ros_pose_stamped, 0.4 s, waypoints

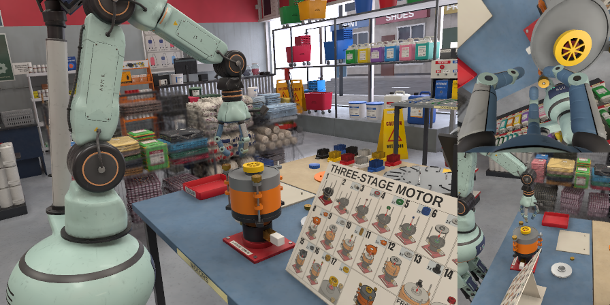R 373 -7 1075, 0 0 -100, -88 -48 0, 38, tips 0 -26 147, 24 13 147, -23 14 147. Base. Camera -186 -898 1327, 50 83 -24, 85 -53 -8
pose: {position: {x: 0.3726, y: -0.0070, z: 1.0745}, orientation: {x: -0.859, y: 0.512, z: -0.001, w: 0.002}}
gripper: {position: 0.0378}
thumb: {thumb_x: 0.0000, thumb_y: -0.0265, thumb_z: 0.1467}
index: {index_x: 0.0237, index_y: 0.0131, index_z: 0.1467}
middle: {middle_x: -0.0234, middle_y: 0.0138, middle_z: 0.1465}
base: {forward: 0.0000, left: 0.0000, turn_left: 0.000}

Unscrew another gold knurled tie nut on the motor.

pose: {position: {x: 0.3313, y: -0.0087, z: 1.0739}, orientation: {x: -0.827, y: 0.562, z: 0.001, w: -0.001}}
thumb: {thumb_x: 0.0000, thumb_y: -0.0268, thumb_z: 0.1464}
index: {index_x: 0.0238, index_y: 0.0131, index_z: 0.1467}
middle: {middle_x: -0.0232, middle_y: 0.0132, middle_z: 0.1462}
base: {forward: -0.0002, left: -0.0001, turn_left: 0.000}
